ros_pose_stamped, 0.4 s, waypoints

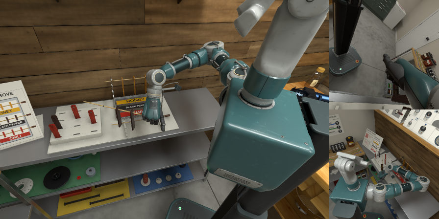R 360 -141 160, 10 -2 -99, -37 93 -6, 0, tips 54 100 78, 23 47 56, 5 45 53, -12 42 47, -29 43 47. Base. Camera 146 370 760, 23 -71 -67, -93 -37 7
pose: {position: {x: 0.3598, y: -0.1414, z: 0.1601}, orientation: {x: -0.191, y: 0.980, z: -0.019, w: 0.046}}
gripper: {position: 0.0000}
thumb: {thumb_x: 0.0544, thumb_y: 0.1004, thumb_z: 0.0780}
index: {index_x: 0.0225, index_y: 0.0466, index_z: 0.0562}
middle: {middle_x: 0.0050, middle_y: 0.0446, middle_z: 0.0532}
ring: {ring_x: -0.0121, ring_y: 0.0420, ring_z: 0.0471}
little: {little_x: -0.0290, little_y: 0.0431, little_z: 0.0469}
base: {forward: 0.0000, left: 0.0000, turn_left: 0.000}

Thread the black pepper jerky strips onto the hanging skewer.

pose: {position: {x: 0.4191, y: 0.0220, z: 0.1555}, orientation: {x: -0.006, y: 0.999, z: -0.007, w: 0.045}}
thumb: {thumb_x: 0.0547, thumb_y: 0.0998, thumb_z: 0.0779}
index: {index_x: 0.0227, index_y: 0.0485, index_z: 0.0550}
middle: {middle_x: 0.0049, middle_y: 0.0469, middle_z: 0.0526}
ring: {ring_x: -0.0131, ring_y: 0.0434, ring_z: 0.0467}
little: {little_x: -0.0294, little_y: 0.0442, little_z: 0.0470}
base: {forward: 0.0001, left: 0.0000, turn_left: 0.000}
